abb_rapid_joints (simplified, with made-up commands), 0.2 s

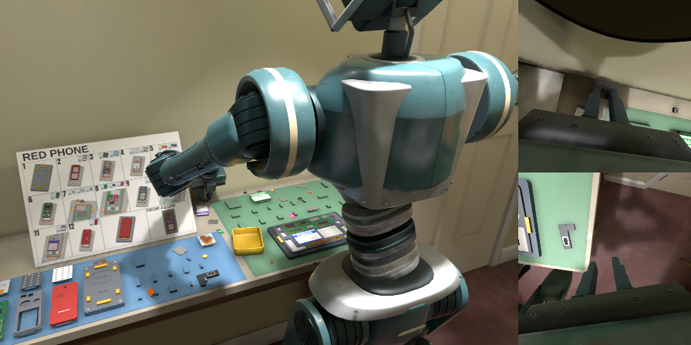R joints 85 79 -122 133 -118 64 37, 270 -307 81, 0 0 -100, 40 -92 0, 27. L joints 52 27 -69 66 42 -60 43, 611 202 14, 41 1 -91, 3 -100 0, 16. Torso joints 472. Base. Camera -518 461 656, 84 -34 -44, -37 -93 0
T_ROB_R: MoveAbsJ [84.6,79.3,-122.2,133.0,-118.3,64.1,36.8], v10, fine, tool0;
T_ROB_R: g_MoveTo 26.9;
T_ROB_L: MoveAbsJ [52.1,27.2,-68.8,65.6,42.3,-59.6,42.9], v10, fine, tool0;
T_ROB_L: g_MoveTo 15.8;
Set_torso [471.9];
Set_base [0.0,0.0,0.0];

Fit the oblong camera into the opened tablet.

T_ROB_L: MoveAbsJ [52.4,28.2,-68.6,68.0,42.5,-61.0,43.2], v50, fine, tool0;
T_ROB_L: g_MoveTo 0.0;
Set_base [0.0,-0.2,0.0];
